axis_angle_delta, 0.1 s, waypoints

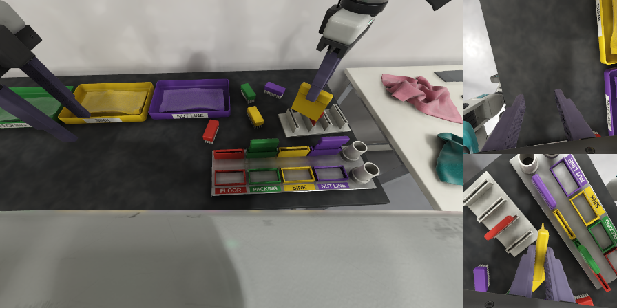R 469 -207 195, -1 0 -100, -76 65 0, 15. L 347 311 222, 0 0 -100, 100 1 0, 50. Base. Head 0 60. Camera 137 0 465, 50 0 -87, 0 -100 0

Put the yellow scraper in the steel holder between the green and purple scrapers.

right position: -1.8 0.3 0.0; rotation: 0.04 -0.01 1.00 11.1; gripper: 0.0
left position: 0.0 0.1 0.0; rotation: 0.23 0.15 0.96 0.5
base: 0.0 0.0 0.1
head: -0.5 -0.2
